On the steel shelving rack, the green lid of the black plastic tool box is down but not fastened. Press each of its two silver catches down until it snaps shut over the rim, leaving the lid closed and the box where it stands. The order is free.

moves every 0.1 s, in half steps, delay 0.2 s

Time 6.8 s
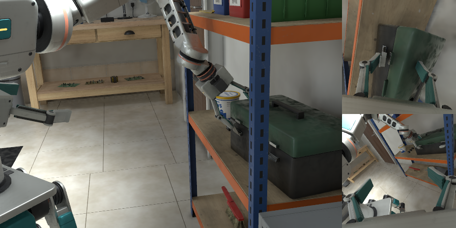C517 R428549446544525586582527450144e331581396 L553595555559579518576439522095e483481591

L483492495499500507500
L483502495499500504492
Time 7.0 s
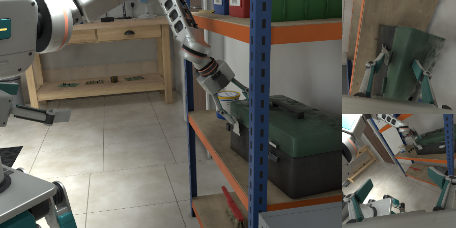C517 R428548446544525586582527450144e331581396 L552593555555582517578442523076e482480593

L490508496
L491516498500500500493
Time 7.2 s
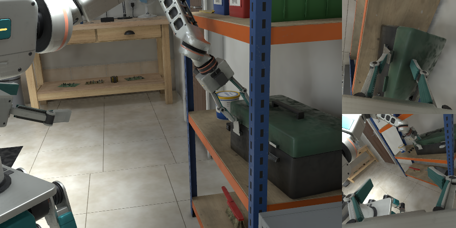C517 R428548446544525586582527450144e331581396 L551592555554583516579444524065e481478593

L496516499501500496500
L497516500503500494490
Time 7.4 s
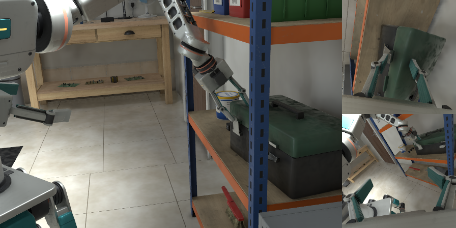C517 R428548446544525586582527450144e331581396 L550591555555582516579443524060e481478593

L499516501503500494500
L500518503503500494490
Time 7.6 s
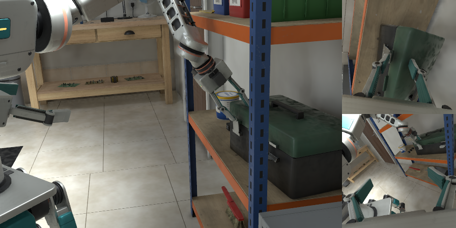C517 R428549446544525586582527450144e331581396 L550591554558580517577440523054e482478592

L502518504501500496490
L502518504
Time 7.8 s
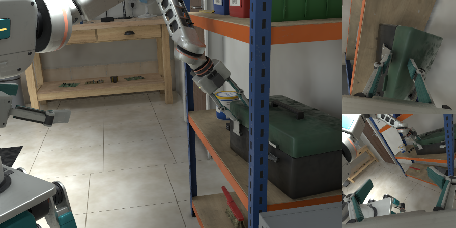C517 R428549446544525586582527450144e331581396 L550591554559579518575438522052e482478592

hold
hold
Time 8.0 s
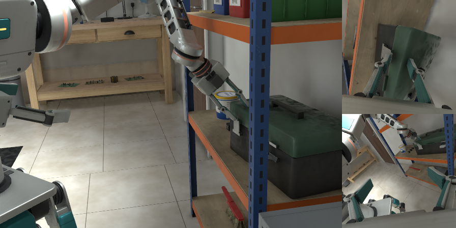C517 R428549446544525586582527450144e331581396 L550591554561577518574436522050e482478591

L504518504499500504495
hold
hold
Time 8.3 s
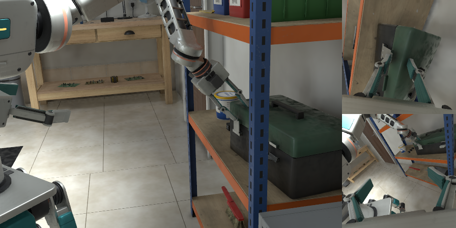C517 R428549446544525586582527450144e331581396 L550591554561577518574436522049e482478591

hold
hold
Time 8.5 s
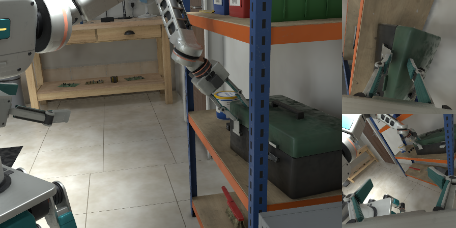C517 R428548446544525586582527450144e331581396 L550591554561577518574436522050e482478591

hold
L500512503499500504510
L496506502499500504504
L487496499
L479488494499500501513
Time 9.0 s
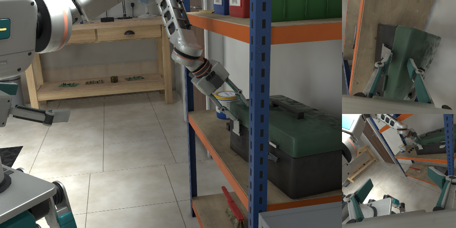C517 R428549446544525586582527450144e331581396 L550591554561577518574436522049e482478591

L472480469496504499500
L466490442494506497540e502494480
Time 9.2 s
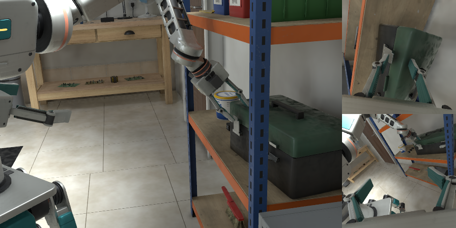C517 R428549446544526586582527450144e331581396 L549592554560578518575437522054e481477592

L478504412491508498540e514506461
L496512393490510496540e518518445
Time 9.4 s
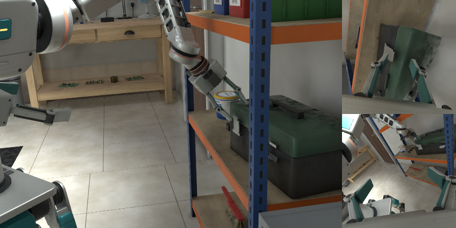C517 R428548446544526586582527450144e331581396 L547590552561578517574437522064e481476591

L516510382487512493540e520524440
L526512380487512493526e520528434
